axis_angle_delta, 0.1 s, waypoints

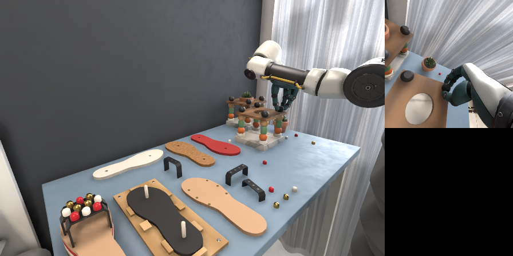R 468 -407 147, 0 0 -100, -33 -95 0, 18, tips 15 30 124, 24 63 125, 6 62 125, -10 43 56, -22 41 51. Base. Camera 141 373 346, 69 -64 -33, -69 -72 -4

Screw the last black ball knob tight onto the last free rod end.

position: -0.1 -0.1 0.0; rotation: 0.05 0.11 0.99 1.5; gripper: 0.4; thumb: 0.0 0.2 0.0; index: 0.0 -0.1 0.0; middle: 0.0 -0.1 0.0; ring: 0.0 0.0 0.0; little: 0.0 0.0 0.0
base: 0.0 0.0 0.0
